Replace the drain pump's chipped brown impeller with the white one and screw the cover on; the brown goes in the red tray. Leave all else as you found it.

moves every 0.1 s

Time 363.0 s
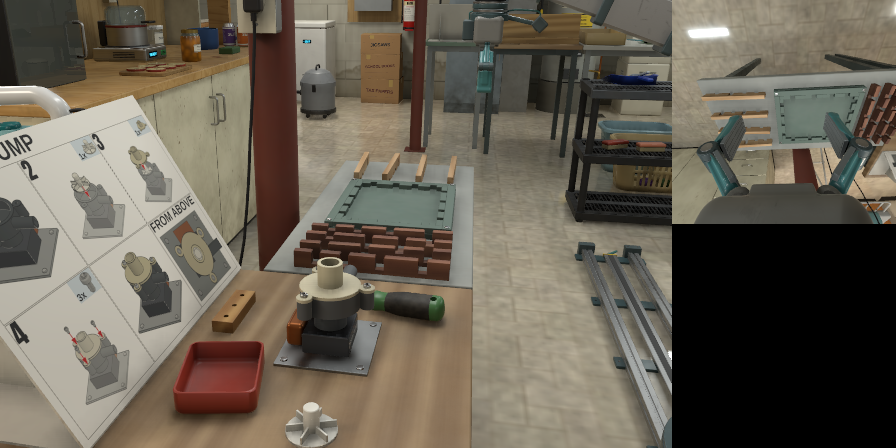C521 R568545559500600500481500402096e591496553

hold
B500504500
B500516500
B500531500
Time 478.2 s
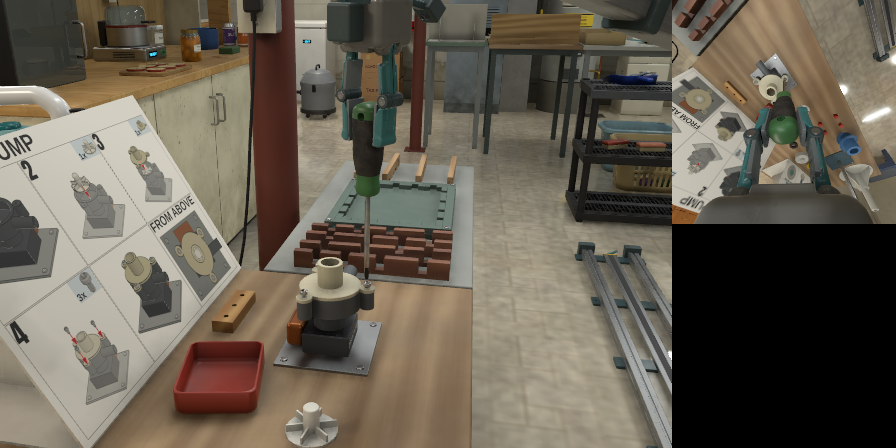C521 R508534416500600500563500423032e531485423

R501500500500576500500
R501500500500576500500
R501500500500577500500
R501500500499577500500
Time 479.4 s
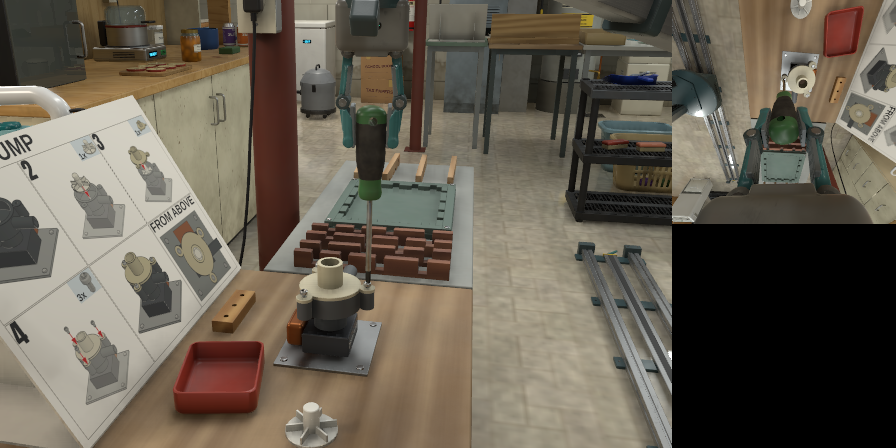C521 R509536416500600500400500506032e532485422

R500504501500454500500
R500502501500433500500
R499502501500425500500
R499502501500423500500
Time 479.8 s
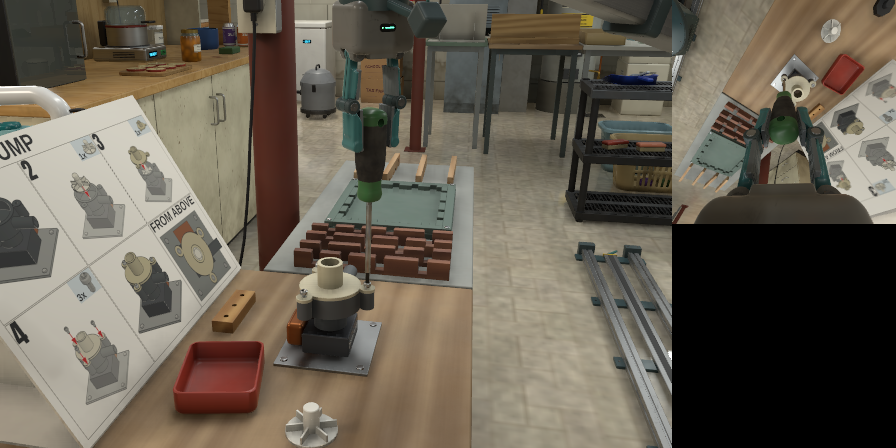C521 R509536416500600500421500438032e532486423

R499502500500423500500
R499502500500423500500
R499502500501423500500
R499502500500422500500
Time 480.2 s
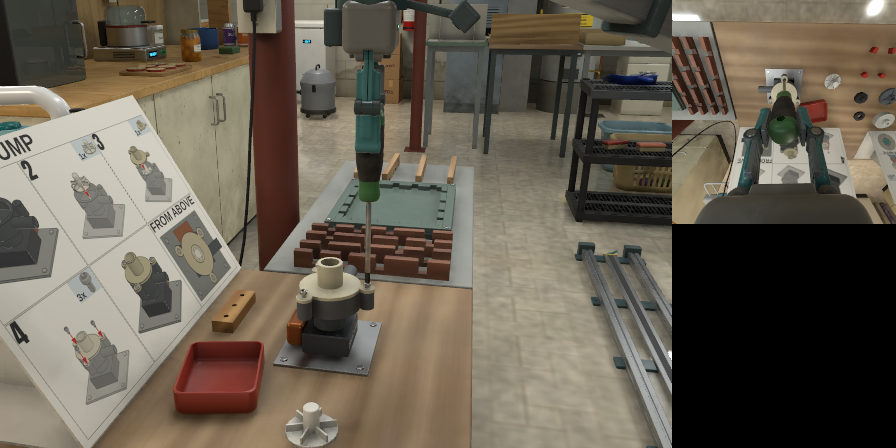C521 R508536416500600500498500400032e531486423

R499502500500422500500
R499502500500422500500
R499502499501423500500
R499502499501423500500
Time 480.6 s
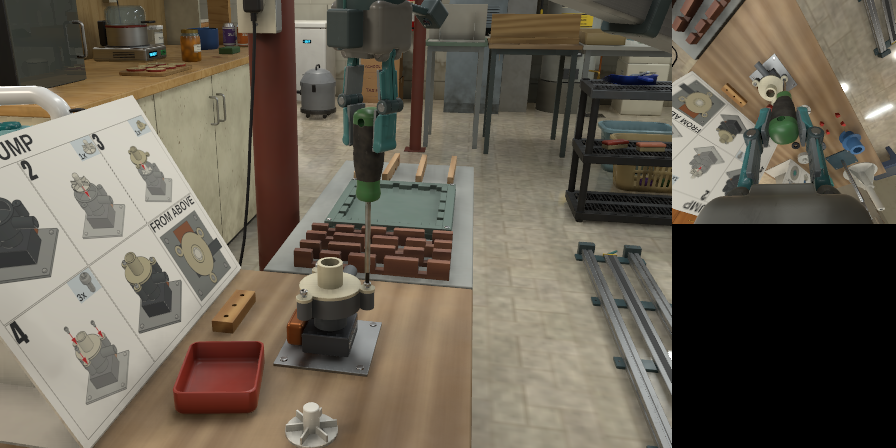C521 R508536416500600500577500436032e531486423

R499502499501422500500
R499502500500422500500
R499502500500422500500
R500502499500423500500
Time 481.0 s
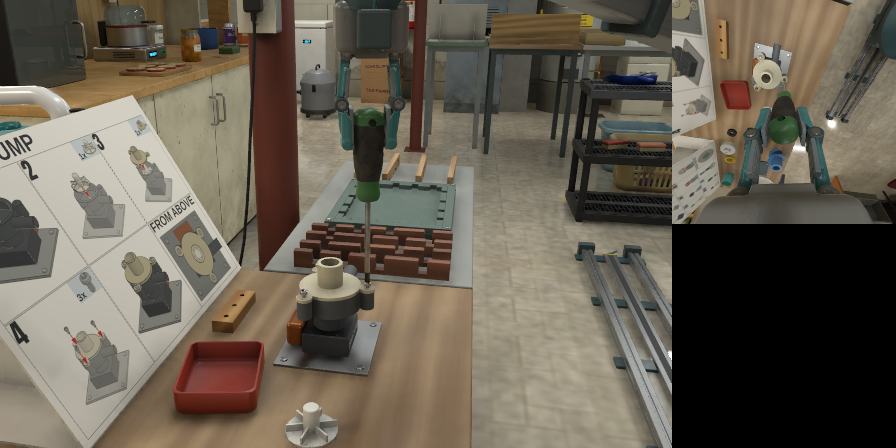C521 R508536416500600500598500520032e531486423

R500502499500423500500
R500502499500422500500
R500502500500422500500
R501502500500422500500
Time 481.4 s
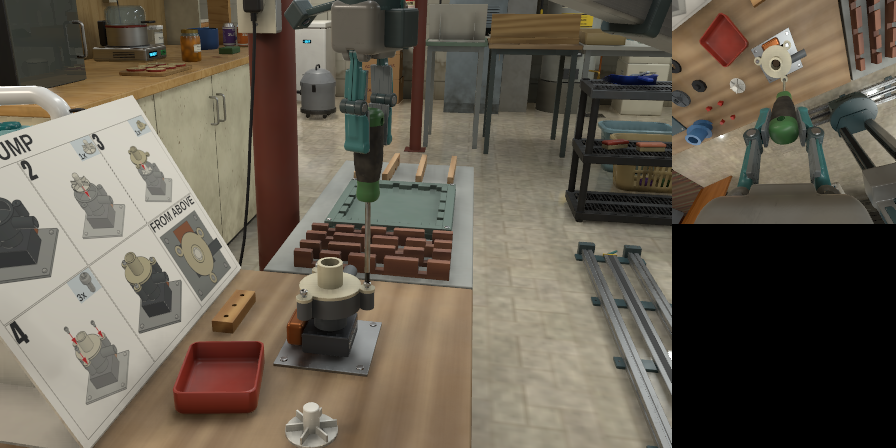C521 R508536415500600500546500589032e531486422

R501502500500427500500
R501502500500447500500
R500502500500471500500
hold
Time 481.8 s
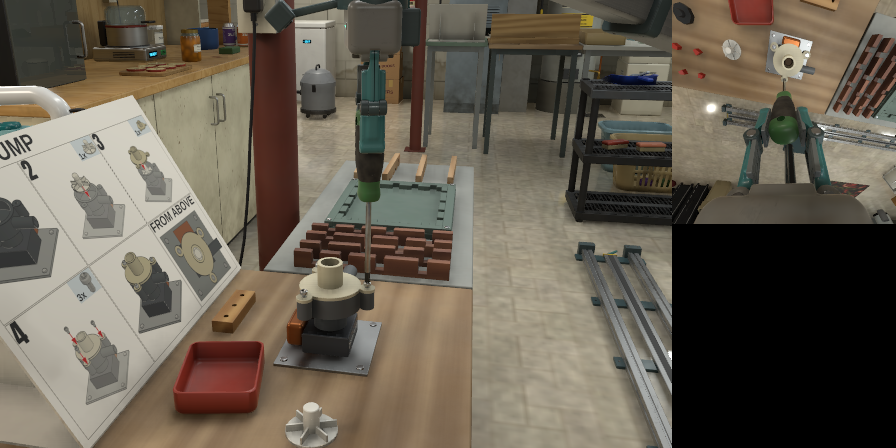C521 R508536415500600500491500600032e531486422

hold
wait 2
R500498500
R500495500500504500500
R499494500500525500500
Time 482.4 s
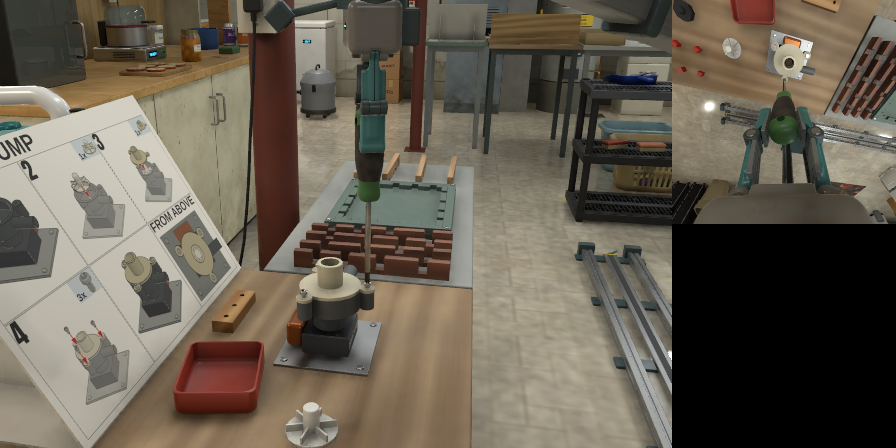C521 R508536415500600500490500600032e531486422

R499495500500549500500
R499498500500567500500
R499499500500574500500
R500500501500576500500
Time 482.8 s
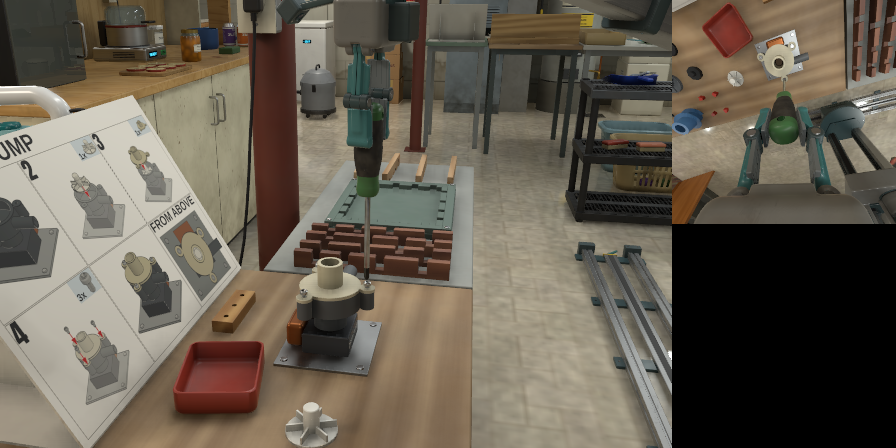C521 R508534415500600500553500585032e531485422

R500500501500577500500
R500500501500577500500
R500499501500577500500
R500499501500576500500
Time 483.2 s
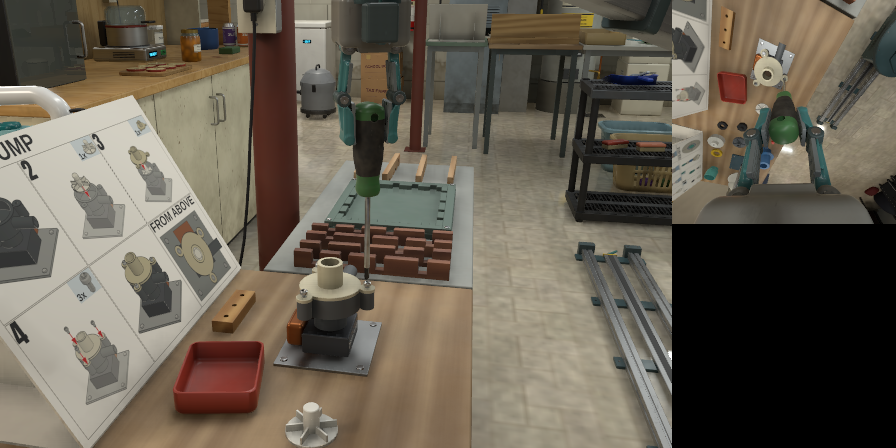C521 R508534416500600500599500512032e531485423

R500500501500577500500
R500500501500577500500
R500500500500577500500
R501500500500577500500
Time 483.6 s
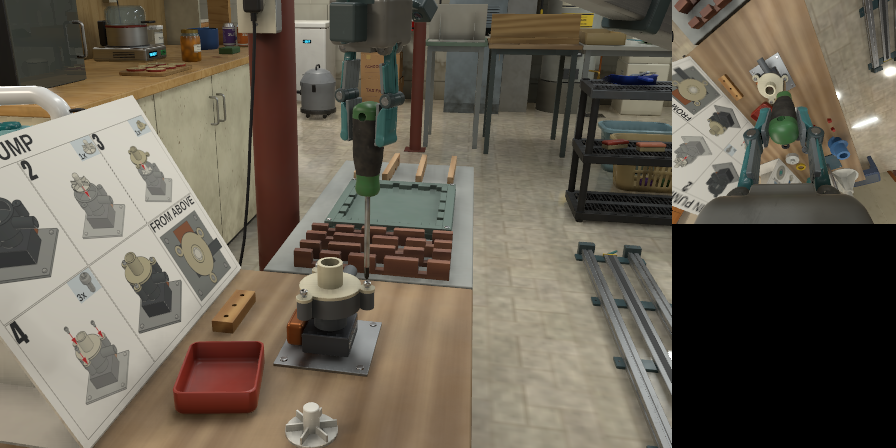C521 R508534416500600500572500430032e531485423

R501500500500577500500
R501500500500577500500
R501499500500576500500
R501499500500576500500
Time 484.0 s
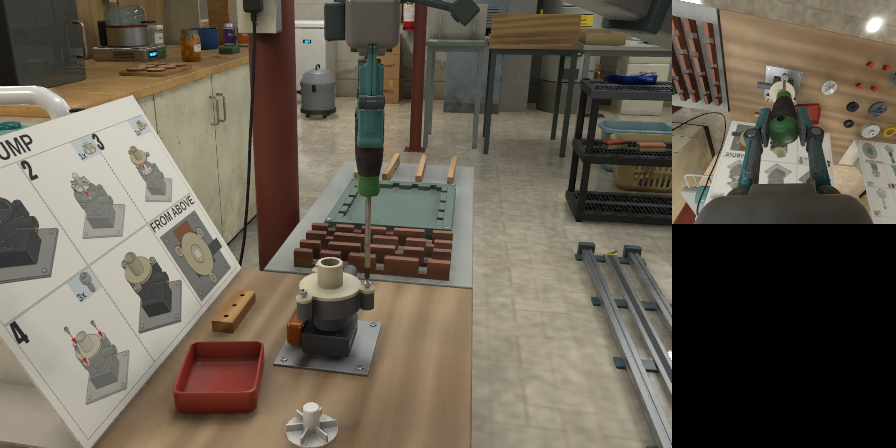C521 R508534416500600500491500400032e531485423

R501499500500577500500
R501500500500577500500
R500500499499577500500
R500500499500577500500
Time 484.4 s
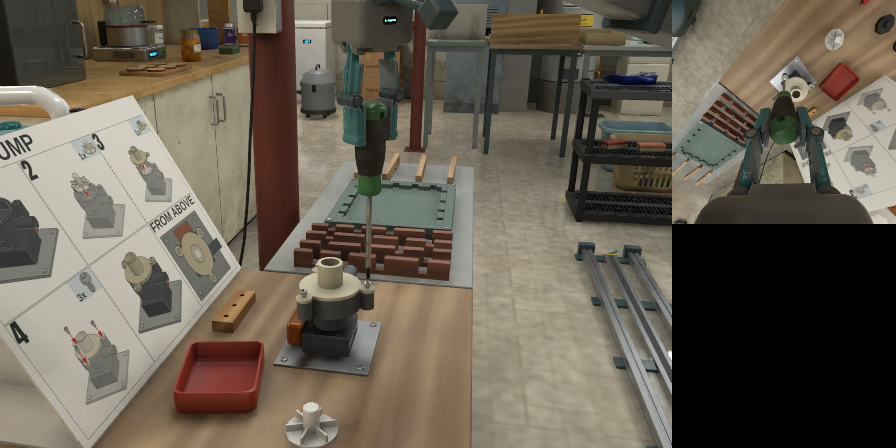C521 R509534416500600500417500445032e531484423

R500500499500573500500
R500504500500552500500
R501507500500524500500
R500506500500485500500
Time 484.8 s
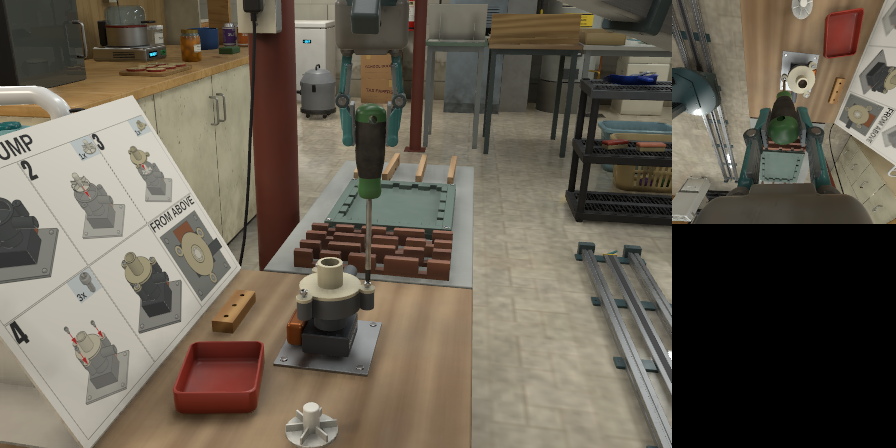C521 R509535416500600500400500507032e531485423

R500503500500454500500
R500502501500434500500
R500502501500426500500
R499502501500423500500
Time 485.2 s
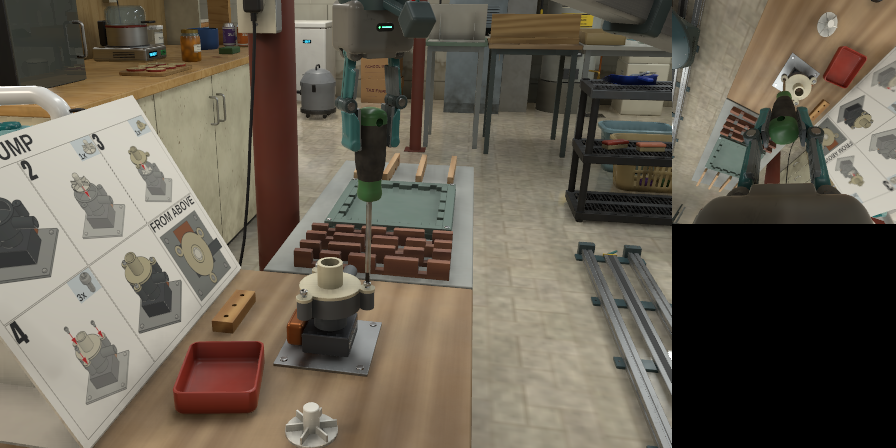C521 R509536416500600500415500448032e532486423

R499502500500423500500
R499502500500423499500
R499502500500423499500
R499502500500422500500
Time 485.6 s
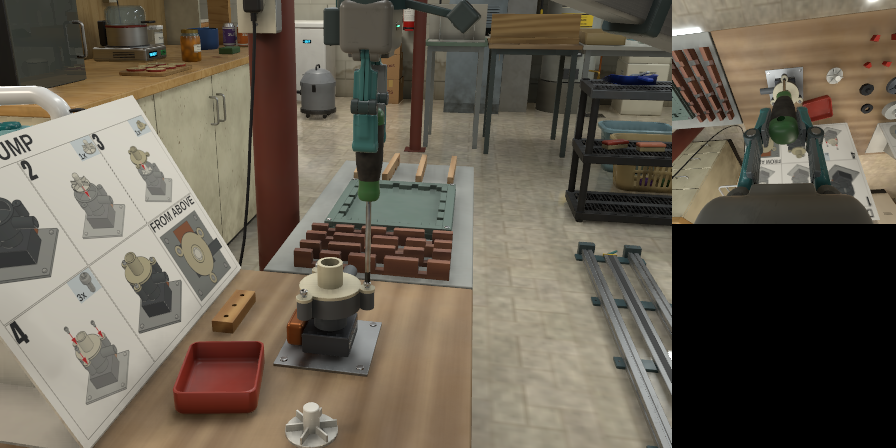C521 R508536416500600500487500401032e531486423

R499502500500422500500
R499502500500423500500
R499502500501423500500
R499502499501423500500
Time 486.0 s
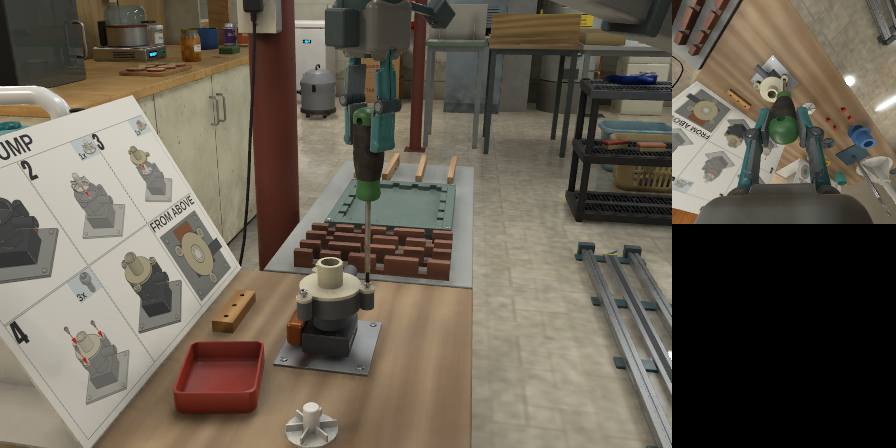C521 R508536416500600500569500428032e531486423

R499502499501423500500
R499502499501423500500
R499502500500422500500
R500502500500422500500
